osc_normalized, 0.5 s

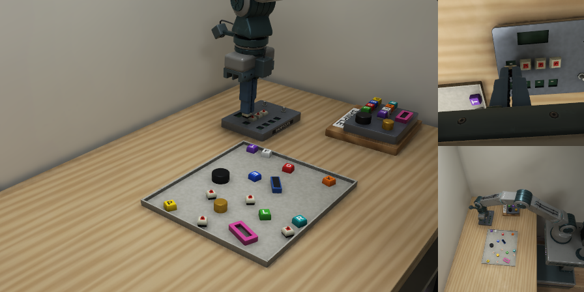R 674 -89 877, 0 1 -100, -2 -100 -1, 3. Base. Camera 81 780 1318, 54 -71 -45, -79 -62 2

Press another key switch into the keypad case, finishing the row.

[0.003, 0.001, -0.052, 0.000, 0.000, -0.015, 1.00, 0.000, 0.000, 0.000]
